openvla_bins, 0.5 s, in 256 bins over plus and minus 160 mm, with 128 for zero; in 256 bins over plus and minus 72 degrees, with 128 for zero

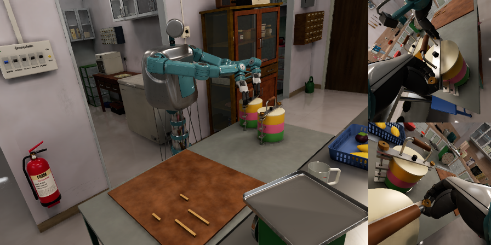R 390 -130 1541, 11 92 39, -6 39 -92, 21, tips 14 28 124, 24 65 125, 6 63 125. L 505 -205 1686, 12 91 39, 6 -40 92, 21, tips 17 -28 125, 24 -63 125, 6 -64 126. Base. Camera 714, -11 -92 -38

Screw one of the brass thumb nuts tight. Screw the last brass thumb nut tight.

128 128 127 117 46 93 72 128 126 128 128 130 128 128 131 128 128 129 128 118 46 94 72 128 130 128 128 125 128 128 125 128 128 128 128
